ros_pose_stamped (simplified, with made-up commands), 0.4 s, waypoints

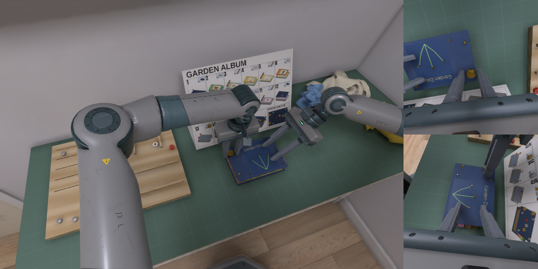R 518 -227 854, 0 58 -82, 100 0 0, 50. L 557 -88 855, 0 0 -100, 4 100 0, 33. Base. Camera 223 143 1522, 54 -19 -82, -32 -95 1
right_pose: {position: {x: 0.5181, y: -0.2273, z: 0.8539}, orientation: {x: -0.674, y: -0.674, z: -0.215, w: 0.214}}
right_gripper: {position: 0.0498}
left_pose: {position: {x: 0.5571, y: -0.0882, z: 0.8549}, orientation: {x: -0.022, y: -1.000, z: 0.001, w: 0.001}}
left_gripper: {position: 0.0335}
base: {forward: 0.0000, left: 0.0000, turn_left: 0.000}

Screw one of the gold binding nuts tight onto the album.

right_pose: {position: {x: 0.5180, y: -0.2274, z: 0.8495}, orientation: {x: -0.675, y: -0.674, z: -0.214, w: 0.211}}
right_gripper: {position: 0.0493}
left_pose: {position: {x: 0.5572, y: -0.0885, z: 0.8548}, orientation: {x: 0.482, y: -0.876, z: 0.000, w: 0.001}}
base: {forward: 0.0000, left: 0.0000, turn_left: 0.001}
